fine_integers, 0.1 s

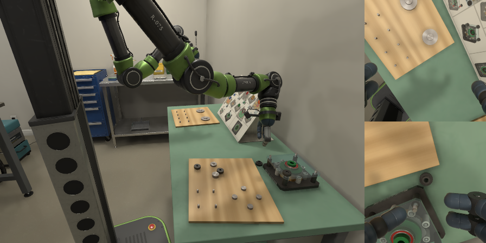R 601 -218 111, 0 0 -100, 55 84 0, 39, tips 0 -28 130, 12 28 131, -12 29 131. L 516 281 306, 17 3 -98, 65 -75 10, 111, tips 0 65 146, 12 -64 147, -12 -64 147. Base. Camera 74 -748 515, 30 86 -41, 94 -34 -3
60132,-21828,11110,8936,30078,-14,3941,0,-2820,12972,1152,2768,13061,-1151,2895,13115,51565,28082,30593,28919,10951,2689,11124,0,6460,14555,1152,-6393,14704,-1151,-6355,14682,0,0,0

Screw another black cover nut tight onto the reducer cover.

60129,-21809,11184,9854,29875,-7,3599,0,-2420,12772,1152,2468,12961,-1152,2595,12915,51536,28070,30608,28919,10950,2693,11182,0,6536,14561,1152,-6455,14696,-1152,-6368,14668,5,-5,3
